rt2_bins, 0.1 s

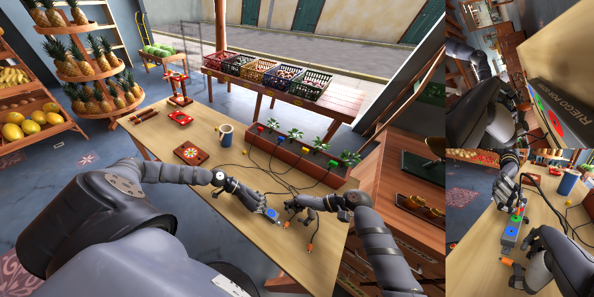R 454 -55 850, -45 7 -89, 17 99 0, 16, tips 17 25 106, 17 69 108, 6 44 75, -10 40 66, -21 39 60. L 436 70 875, 73 -51 -45, 57 82 -1, 3, tips 18 -34 106, 18 -58 108, 7 -45 63, -10 -43 56, -22 -42 51. Base. Camera 115 48 1478, 55 41 -73, 60 -80 0

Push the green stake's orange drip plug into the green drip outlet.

0 128 128 128 128 128 128 213 128 128 128 128 128 128 128 128 128 128 128 128 128 128 128 128 128 128 128 128 128 255 128 128 128 128 128 128 128 128 128 128 128 128 128 128 128 128 128 128
